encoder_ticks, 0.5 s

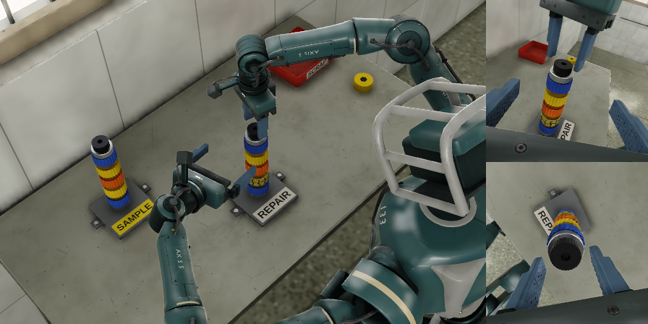R joints 139 -1 -131 66 -29 85 158, 483 -4 268, 0 0 -100, 92 -40 0, 54. L joints 115 63 -108 104 -11 47 -72, 460 122 280, 10 -96 -27, -99 -11 1, 110. Torso joints 244. Base. Camera -141 746 1375, 41 -46 -79, -78 -62 -4
3634,2032,556,2795,1721,3016,3845,54,3362,2764,818,3232,1922,2586,1231,110,244,0,0,2048

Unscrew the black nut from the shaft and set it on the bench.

3628,2035,553,2822,1715,2987,3854,54,3362,2764,818,3232,1922,2586,1231,110,244,0,0,2048
